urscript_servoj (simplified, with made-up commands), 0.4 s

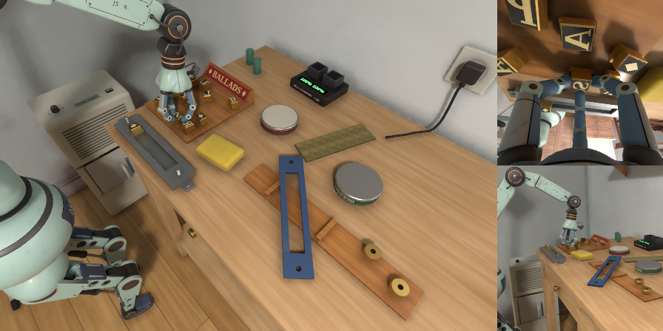R joints 3 23 91 -7 71 96, 453 -58 1028, -23 -11 -97, -9 -99 13, 24, tips 0 -23 146, 19 15 147, -12 6 142. Torso joints 277. Base. Camera 270 -696 1577, 36 52 -78, 82 -57 0
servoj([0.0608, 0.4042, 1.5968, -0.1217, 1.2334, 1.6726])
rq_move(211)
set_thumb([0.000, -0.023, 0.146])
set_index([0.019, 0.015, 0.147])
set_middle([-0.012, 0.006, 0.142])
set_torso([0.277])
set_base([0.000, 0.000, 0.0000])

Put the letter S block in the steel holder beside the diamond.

servoj([0.0609, 0.4013, 1.5952, -0.1214, 1.2374, 1.6718])
rq_move(239)
set_thumb([0.000, -0.016, 0.143])
set_index([0.010, 0.004, 0.141])
set_middle([-0.010, 0.006, 0.142])
